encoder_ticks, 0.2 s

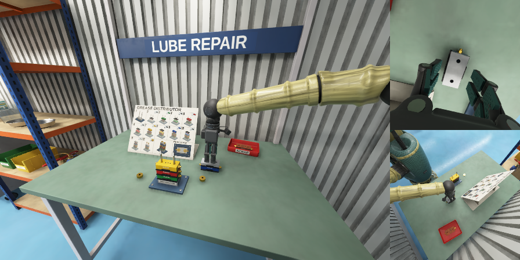R joints 138 30 51 105 -52 -73 -20, 687 -96 78, 0 0 -100, -97 25 0, 66. Torso joints 408. Base. Camera 143 -3 434, 93 -2 -38, -3 -100 0
3621,2394,2631,3247,1456,1214,1815,66,408,0,0,2048

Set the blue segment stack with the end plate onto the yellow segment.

3611,2391,2617,3259,1444,1239,1827,66,408,0,0,2048
